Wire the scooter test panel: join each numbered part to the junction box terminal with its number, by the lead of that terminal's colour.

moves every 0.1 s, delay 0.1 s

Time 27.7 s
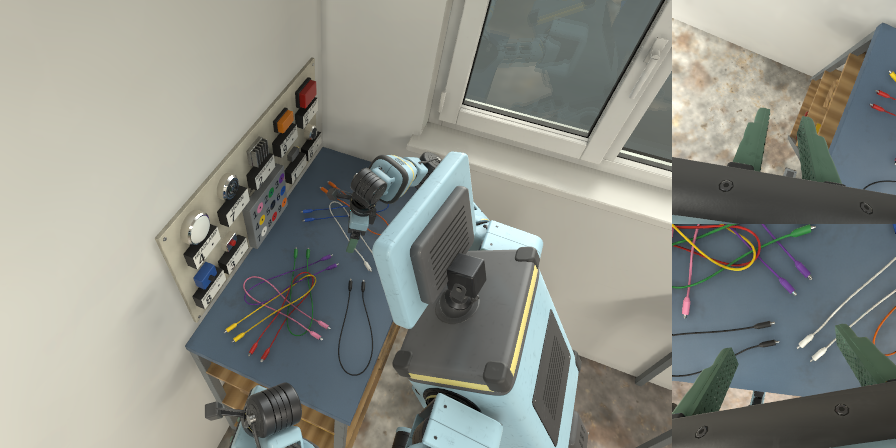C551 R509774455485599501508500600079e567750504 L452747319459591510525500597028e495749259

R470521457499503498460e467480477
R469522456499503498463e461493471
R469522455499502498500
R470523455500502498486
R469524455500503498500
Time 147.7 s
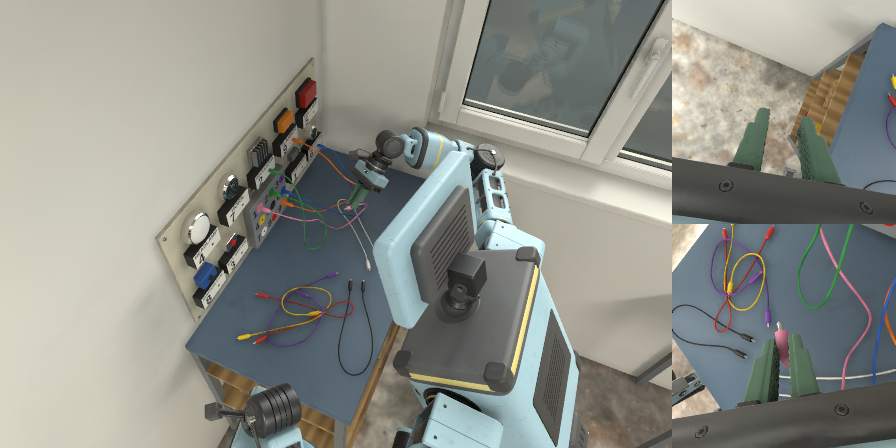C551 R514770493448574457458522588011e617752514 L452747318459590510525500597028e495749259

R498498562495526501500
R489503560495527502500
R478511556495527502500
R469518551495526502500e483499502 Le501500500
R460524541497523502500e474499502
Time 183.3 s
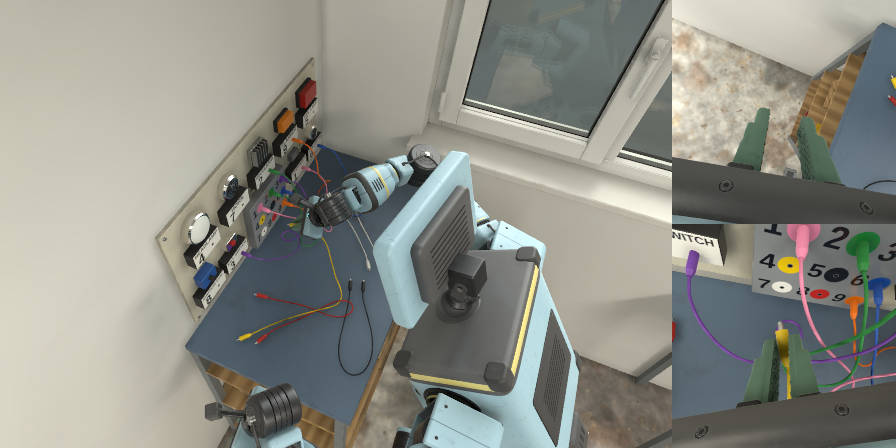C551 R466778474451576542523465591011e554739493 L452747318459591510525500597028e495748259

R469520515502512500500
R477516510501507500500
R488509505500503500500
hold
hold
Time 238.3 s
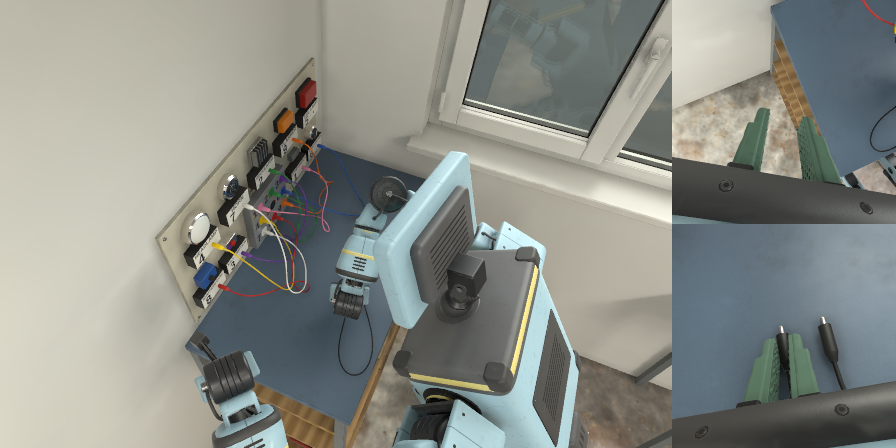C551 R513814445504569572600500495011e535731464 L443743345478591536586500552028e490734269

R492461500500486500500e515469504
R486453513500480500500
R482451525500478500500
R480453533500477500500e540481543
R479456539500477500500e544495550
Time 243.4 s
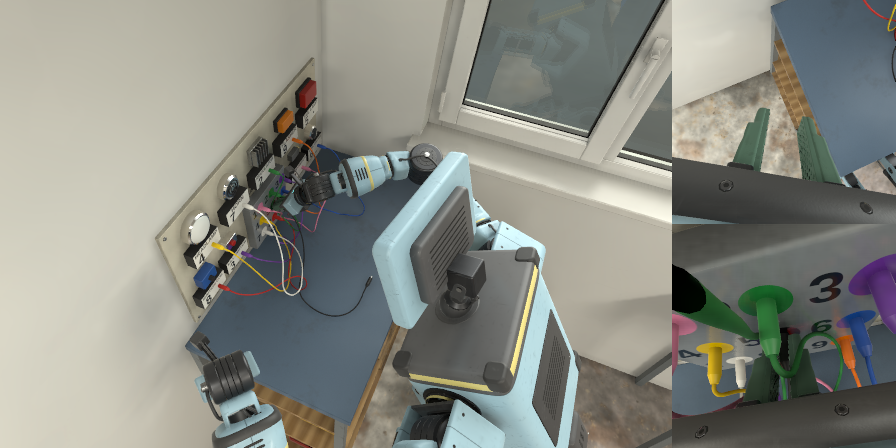C551 R453786499434570529540500592011e564739501 L444743345478591536586500552028e490734269

R501500500500500500513
hold
hold
hold
R500500500500500500504
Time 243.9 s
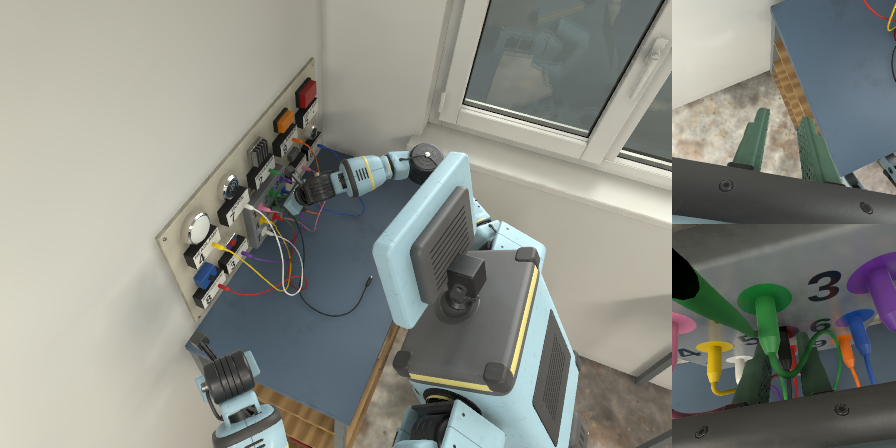C551 R454786499434570529540500592024e565739501 L444743345478591536586500552028e490734269

R506493497500502499500
R514484493500505499500
R524473488499508499500
R533464485499510499500
R539460482499512499500e518473500
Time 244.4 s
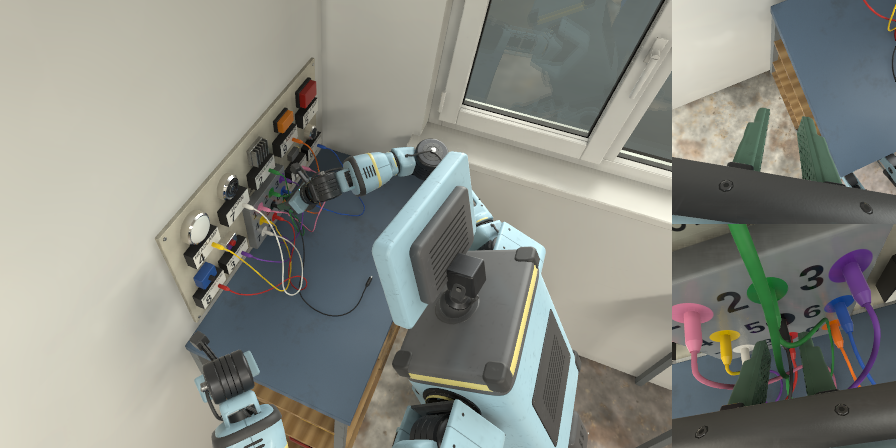C551 R463776494439571535550500587028e570733502 L444743345478591536586500552028e490734269

R541462480499514498500e515475498
R544467477498516498500e509487499
R546474473498518498500e502496499
R548485470498520497500
R548496467498522497500
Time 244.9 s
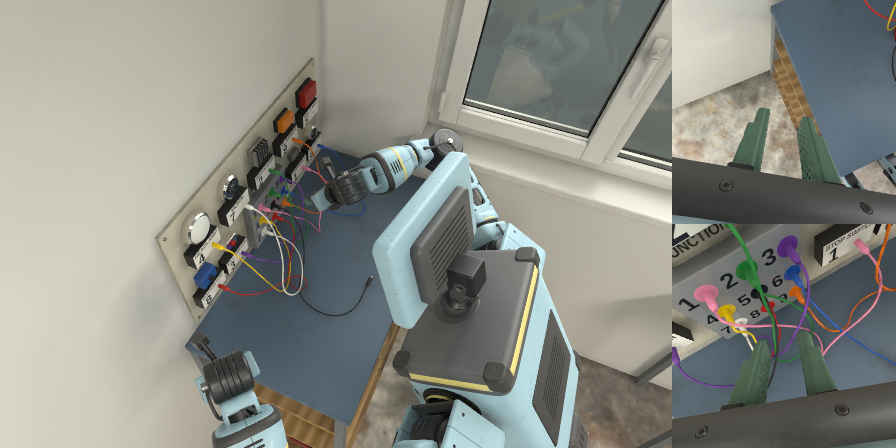C551 R488760481454573550574500568028e574725501 L444743345478591536586500552028e490734269

R545510464497524498500e487485486
R541523464497524498500e482486483
R537533465497523498500e476495483
R533541466497522498500e471503483
R530546468497522498500e471500479
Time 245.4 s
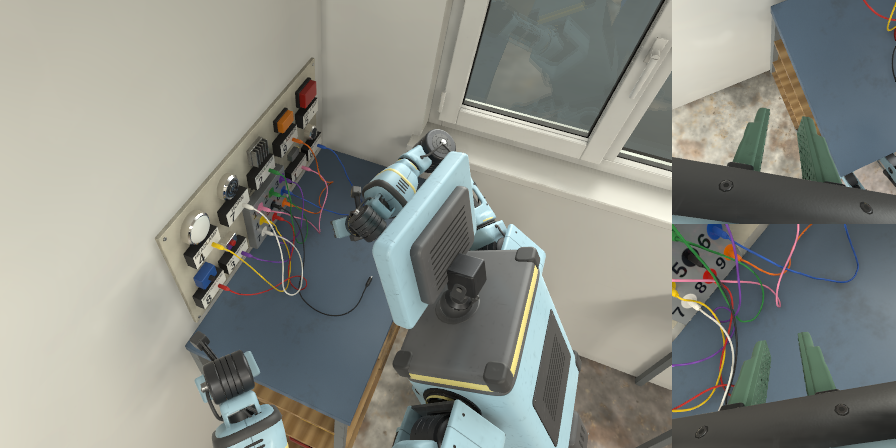C551 R509772463479576561595501531028e563721493 L444743345478591536586500552028e490734269

R528547469497521498500e472500478
R527547470496521499500e472505478
R526546472496520500500e474503476
R521539479497517500500e480502480
R514527488498512500500e487504487
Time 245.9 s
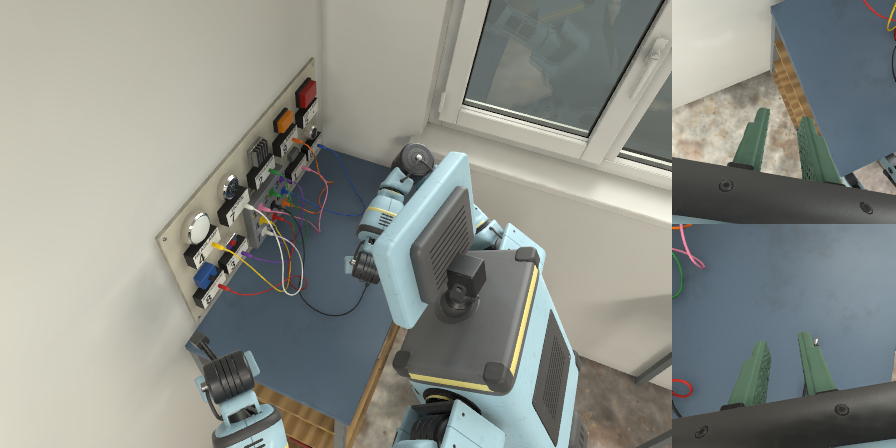C551 R523796448503579561600500495028e549722480 L444743345478591536586500552028e490734269

R510522491498509500500e493484478
R510521491498507499500e498451450
R508520497499508500500e501448442
R505519504499508501500e501468454
R502514505e500486475
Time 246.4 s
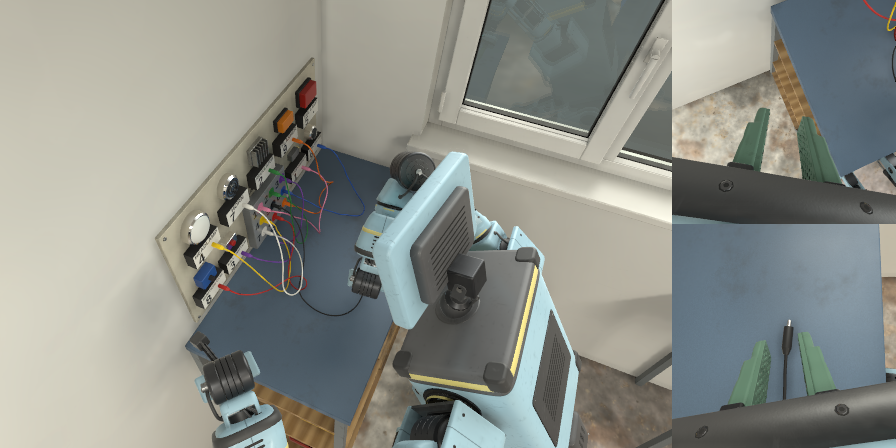C551 R528807446512580558598500479028e547706459 L444743344478591536586500552028e490734269

R500506502499501500500e500495491
R500501500
hold
hold
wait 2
R500499500
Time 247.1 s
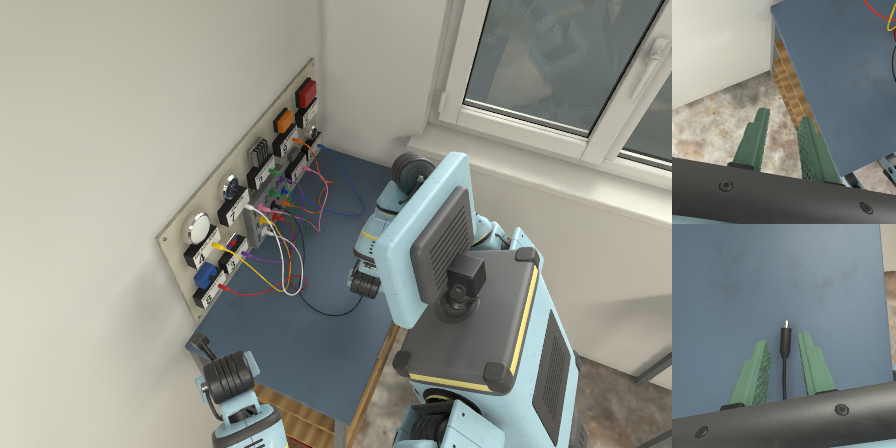C551 R528809447513581558598500478028e547704456 L444743345478591536586500552028e490734269

hold
hold
hold
R500508505500501500500e498501497
R500516509e495501491
R500518508e493501484
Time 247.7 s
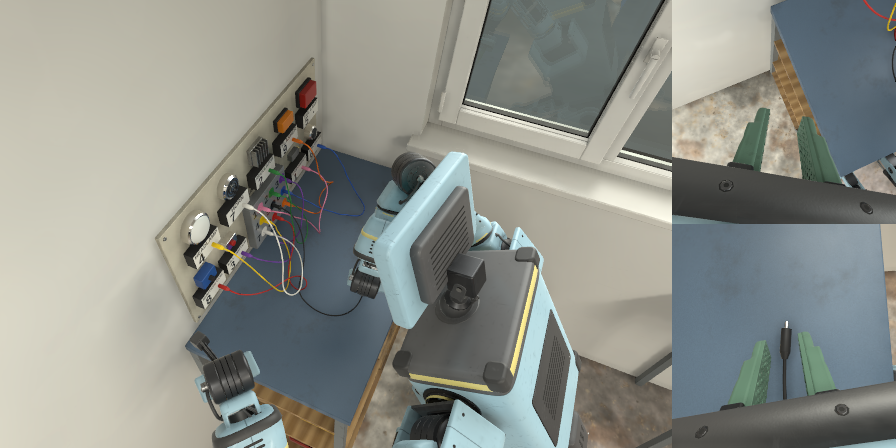C551 R528811448513581557597500478028e546705454 L444743345478591536586500552028e490734269

R500515504e494498481
R500511501e495500484
R499506500e497500491
Re499500496
hold
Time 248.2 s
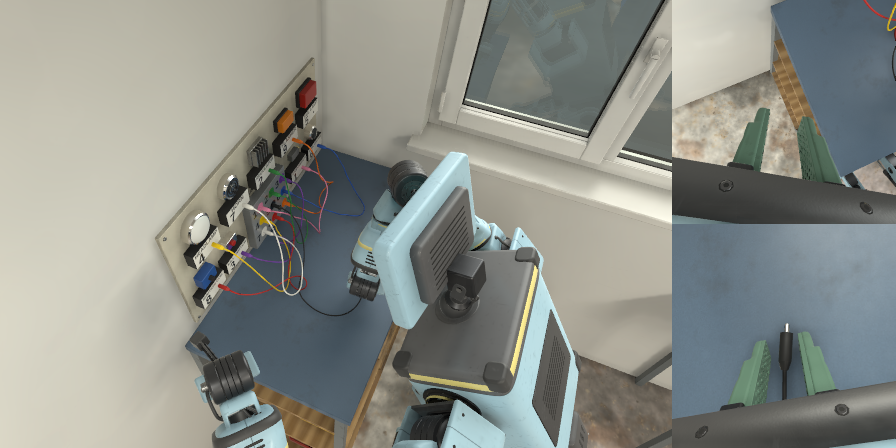C551 R528817450513581558597500478028e544705448 L444743345478591536586500552028e490734269

hold
R501500500499500500472
hold
R500500500
hold
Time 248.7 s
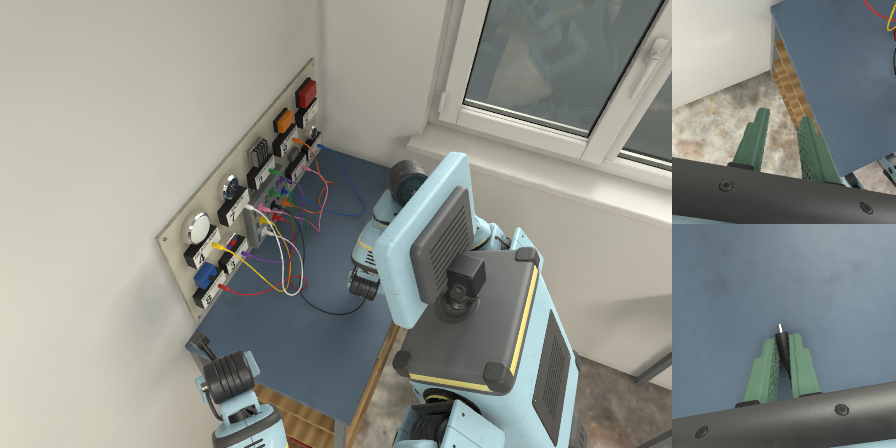C551 R528817450513581557597500478012e544705448 L444743345478591536586500552028e490734269

hold
hold
R498488496500497498500e505498510
R496475496500492496500e511497526
R492465512499487494500e520500549
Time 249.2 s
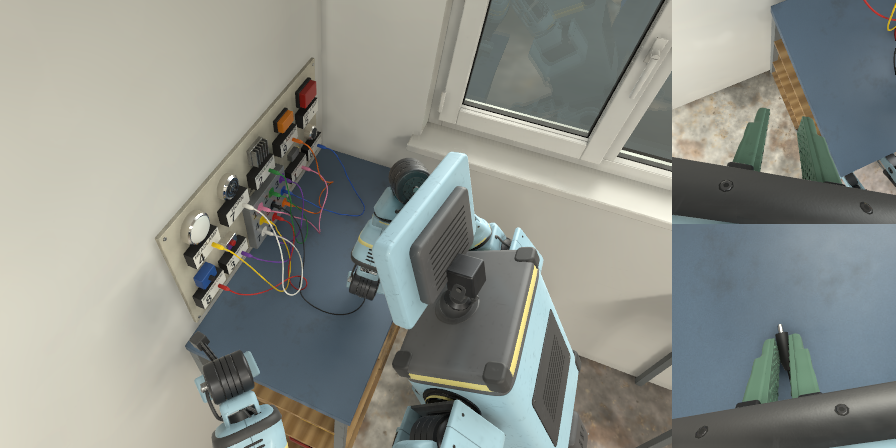C551 R527812449512581557599497483011e547704453 L444743345478591536586500552028e490734269

R488460532499484492500e529507566
R486460546500482491500e535516572
R487464551502482491500e535524565
R487465554502482491500e536529558
R487467555503482491500e534532549
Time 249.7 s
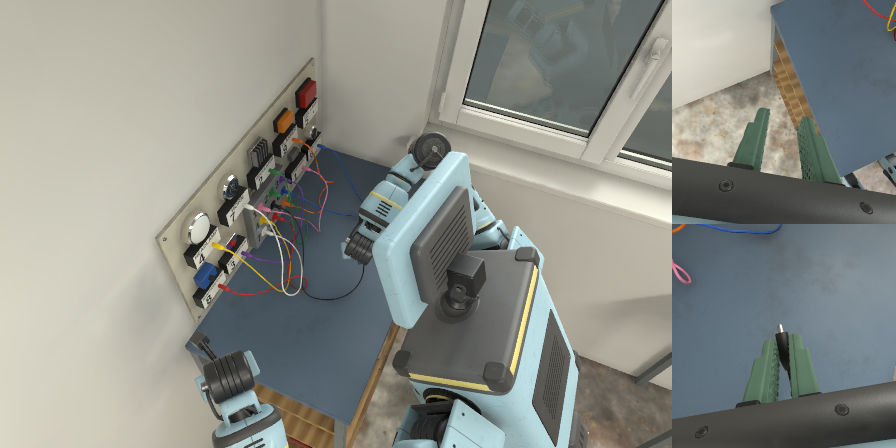C551 R520791471506580560597481515011e565713488 L444743345478591536586500552028e490734269

R487469556503483492500e532528538
R487469557504484492500e530515525
R487469557504483492500e528508517
R487470556505483492500e525509515
R487470556505483493500e521511513
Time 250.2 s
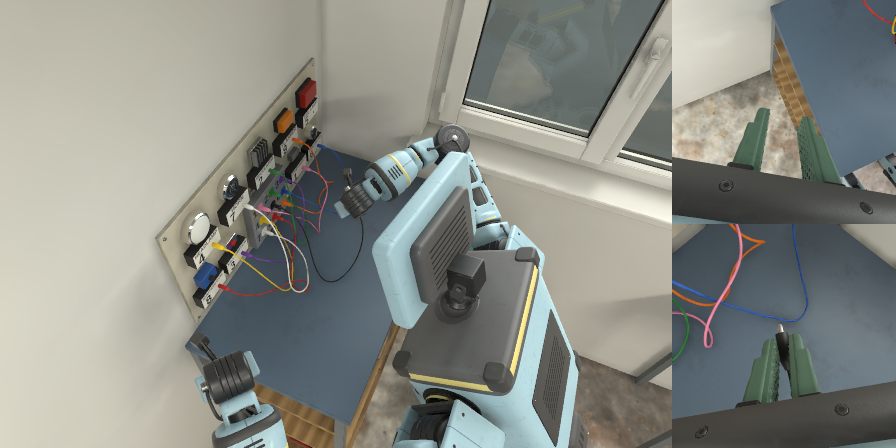C551 R513775501499576565584466542011e581722502 L444743345478591536586500552028e490734269

R487471556505484493500e518513512
R486471557506483493500e515511509
R486472555506483494500e511510507
R486471555507483494500e506513507
R485472556507483494500e503511505
